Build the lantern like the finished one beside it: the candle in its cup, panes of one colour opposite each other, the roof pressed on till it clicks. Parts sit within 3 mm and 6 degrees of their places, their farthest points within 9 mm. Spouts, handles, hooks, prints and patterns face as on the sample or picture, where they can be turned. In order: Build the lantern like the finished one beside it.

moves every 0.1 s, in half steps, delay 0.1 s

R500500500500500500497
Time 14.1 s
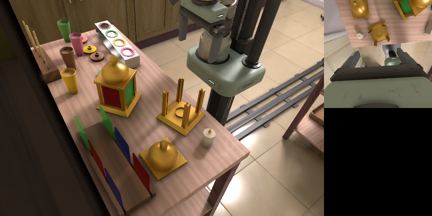C547 R525591388500600500442500582110e554536474

R503504494500498500500
R507512487500496500490
R515528475500492500500
R524544461500488500489
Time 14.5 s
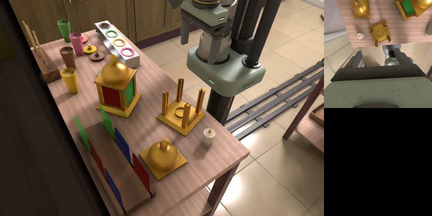C547 R527594386500600500440500580097e554536472

R528560448500484500500
R531570443500482500491
R533580444500482500500
R530586450500484500493
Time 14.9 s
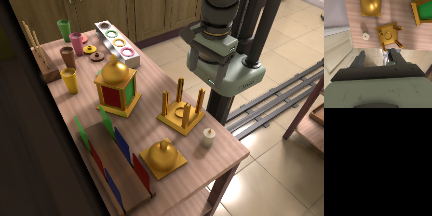C547 R533609374500600501430500571077e552540461

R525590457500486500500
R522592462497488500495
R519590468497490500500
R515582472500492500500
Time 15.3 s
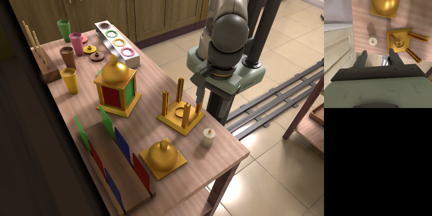C547 R539629365500600500423500564065e550546451

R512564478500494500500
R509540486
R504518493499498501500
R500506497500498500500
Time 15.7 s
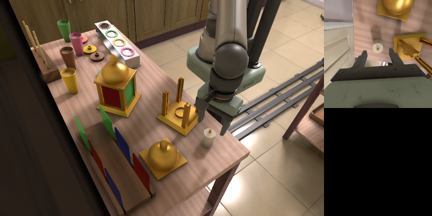C547 R541639362500600500421500562065e549549446

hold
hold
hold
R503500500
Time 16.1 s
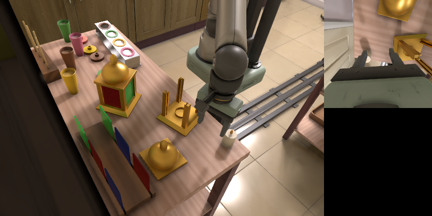C547 R540640362500600500421500561065e549549446

R508500500500496500500
R517500500500492500500
R531502501500486500500
R548502501500478500500
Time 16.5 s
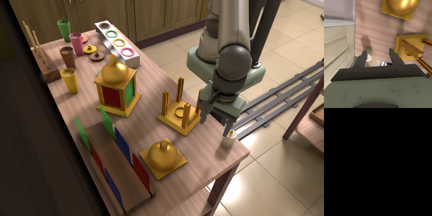C547 R544640362500600500417500556065e550549446

R561506500500472500500
R561514500500472500500
R541530500500482500500
R518542502500492500500
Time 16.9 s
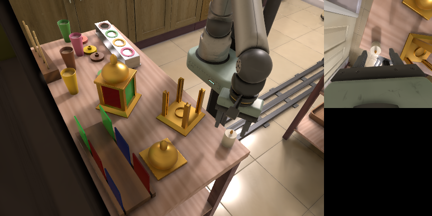C547 R556643362500600500408500540065e553549445

R506538500
R501526499
R499514501
hold
